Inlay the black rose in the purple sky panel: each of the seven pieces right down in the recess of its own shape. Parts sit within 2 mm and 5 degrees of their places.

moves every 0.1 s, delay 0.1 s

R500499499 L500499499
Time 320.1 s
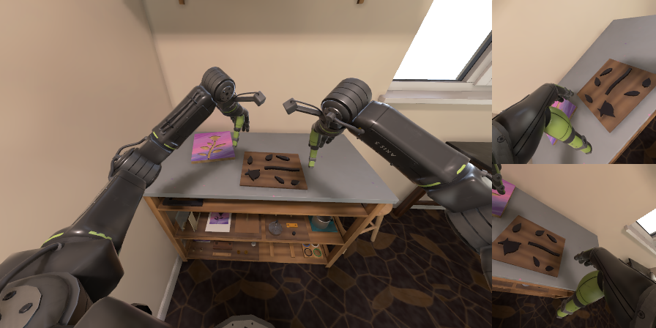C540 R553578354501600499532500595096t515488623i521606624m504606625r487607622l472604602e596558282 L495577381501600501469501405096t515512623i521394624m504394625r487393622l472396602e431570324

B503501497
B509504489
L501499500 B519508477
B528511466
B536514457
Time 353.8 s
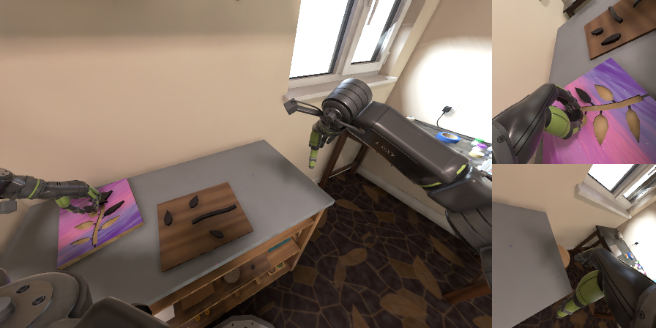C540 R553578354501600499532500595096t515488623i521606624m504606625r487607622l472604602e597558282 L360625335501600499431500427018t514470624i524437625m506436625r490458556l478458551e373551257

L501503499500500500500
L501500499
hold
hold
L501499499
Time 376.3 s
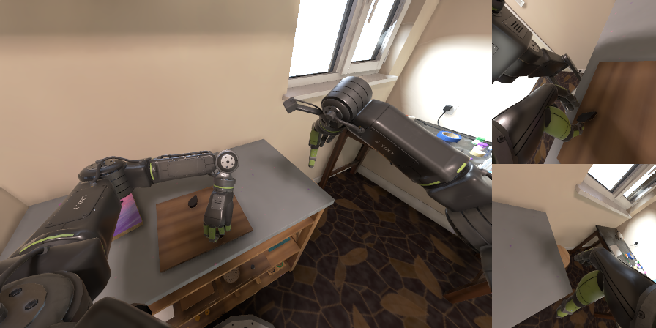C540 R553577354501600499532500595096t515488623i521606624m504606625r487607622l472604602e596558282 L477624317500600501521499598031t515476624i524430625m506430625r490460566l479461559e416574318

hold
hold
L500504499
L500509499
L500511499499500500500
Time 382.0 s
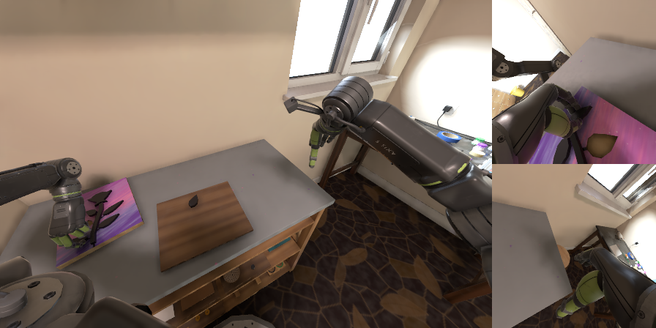C540 R553577354501600499532500595096t515488623i521606624m504606625r487607622l472604602e597558282 L369630311499600498470502595013t515467624i524439626m507440625r490457556l478459551e375554269

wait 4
L500499499t501493498i499505498m499503499
Lt500499500i500501500m500501500
Lt500502500i500498500m500498500
Lt500504500i500496500m501496500
Lt500504500i500496500m500496500
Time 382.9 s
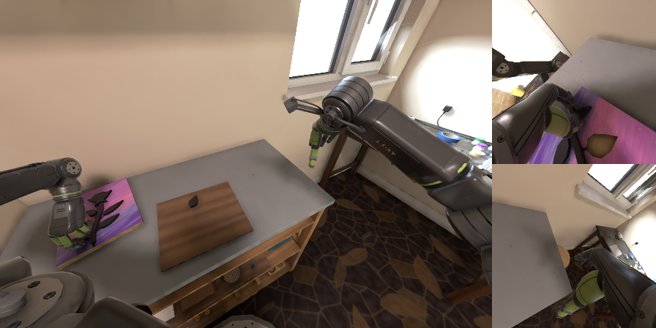C540 R553577354501600499532500595096t515488623i521606624m504606625r487607622l472604602e597558282 L369630311499600498470502595016t515469624i524437626m506438625r490457556l478459551e375554269

Lm500497500
Lt500503500
hold
L501496499
L501491499t500502501
L504485501500498500500t500500501i500499500m500499500r500501502l500501502
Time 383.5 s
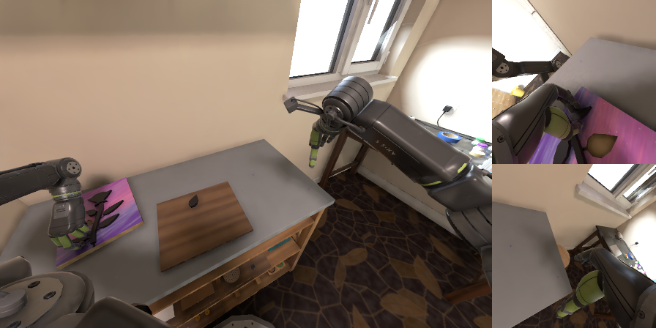C540 R553577354501600499532500595096t515488623i521606624m504606625r487607622l472604602e597558282 L369629311499600498470502595023t515472624i524434626m507434625r490457556l478459551e375554269

L513480505500494500500r500502506l500501503
L525479510500488500500t500509500i499491500m500490500r500501504
L539483517500482500500t500511500i499490500m500489500r500503504l501501505
L548489522500478500500r500502504
L551495523501476500500l500501504
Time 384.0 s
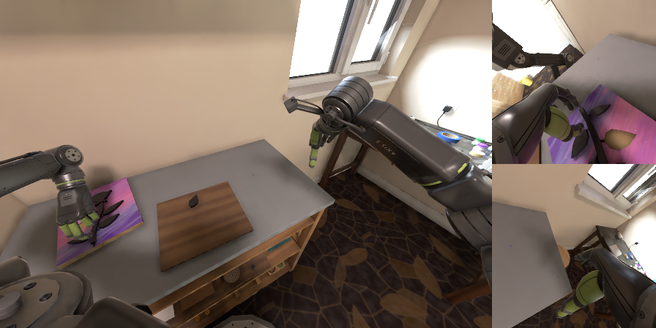C540 R553577354501600499532500595096t515488623i521606624m504606625r487607622l472604602e597558282 L380621316500600498454501589039t515480625i524426626m507426625r490459561l478460555e375554270

L552498523501475499500l500500502
L552498524501474499500r500499501
L552499524501474500500r500499501
L552499523501475500500r500499501
L553499523501475499500r500500501
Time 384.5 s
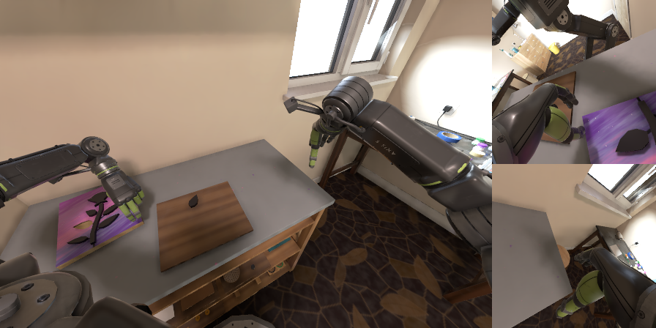C540 R553577354501600499532500595096t515488623i521606624m504606625r487607622l472604602e597558282 L407619330500600499419501558046t515484625i523423626m507423625r490460565l479461559e377557276

L552500524501475499500
L552501524501475500500
L552502524501475500500
L549505522502477500500
L540508517502481500500
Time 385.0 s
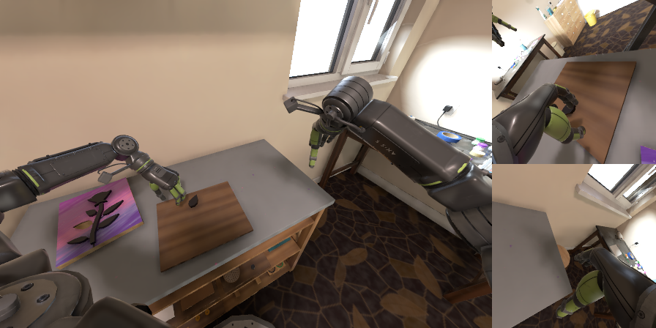C540 R553577354501600499532500595096t515488623i521606624m504606625r487607622l472604602e597558282 L435620343501600499401501515046t515484625i523423626m507423625r490460566l479461559e380561284

L528510511501486500500
L514511506501492500500
L505509502
hold
L501500499
